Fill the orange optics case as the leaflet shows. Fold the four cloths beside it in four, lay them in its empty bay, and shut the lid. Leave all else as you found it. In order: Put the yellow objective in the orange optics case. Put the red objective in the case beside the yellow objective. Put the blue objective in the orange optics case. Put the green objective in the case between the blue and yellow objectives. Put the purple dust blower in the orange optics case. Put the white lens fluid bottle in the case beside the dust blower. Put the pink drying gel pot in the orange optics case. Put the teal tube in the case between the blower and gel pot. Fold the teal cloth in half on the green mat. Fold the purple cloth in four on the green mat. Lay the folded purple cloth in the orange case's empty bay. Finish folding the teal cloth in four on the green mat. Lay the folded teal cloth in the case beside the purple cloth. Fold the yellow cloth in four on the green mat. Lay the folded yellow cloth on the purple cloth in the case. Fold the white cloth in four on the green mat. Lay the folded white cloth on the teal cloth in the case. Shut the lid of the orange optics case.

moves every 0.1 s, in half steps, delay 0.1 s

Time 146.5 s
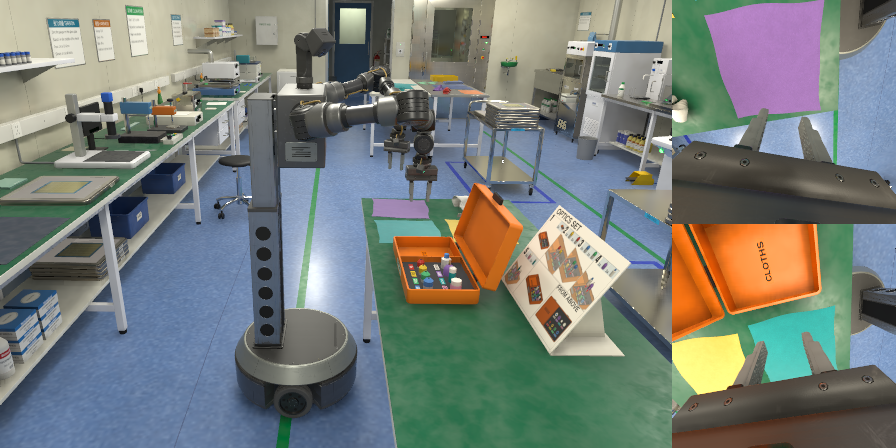C521 R583654703500600500400500500046e563561651 L574656819500600500408500539041e557560871

R526540513500500500496 L537538422499484498500
R525540511 L538538423499484498500e538526419
R526540513 L538538423499482498500
R528542514501502497500 L539540421499482498497
R527542512501502497497 L538540423499484498500
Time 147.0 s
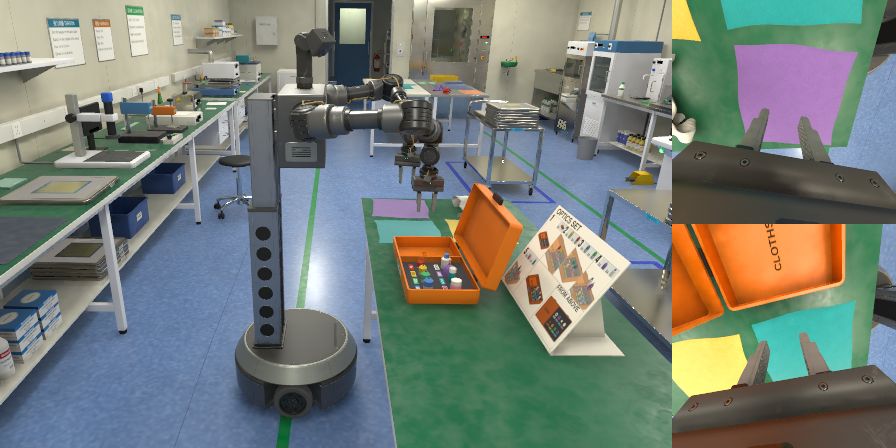C521 R590665706499600500400499500042e567569657 L584666798500600500403500524041e568568849

R527542512 L538538423500484500500
R526540513500500500500 L538538423500484500500
R526540513e511520530 L539538421499484498500
R525540511500500500497e511524528 L538540423499484498500
R523544512e509530529 L535544431499486498497
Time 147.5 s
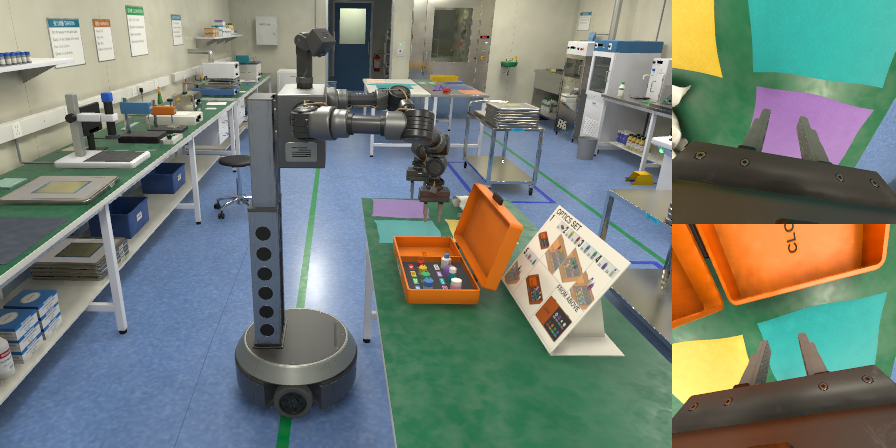C521 R597676709500600500400500501039e570577664 L595677777499600500400499509038e573578826

R522550510 L531550442499488498500
R520554506 L524552461
R517556503 L517554475
R512552501 L512550488
R507542501 L508542494
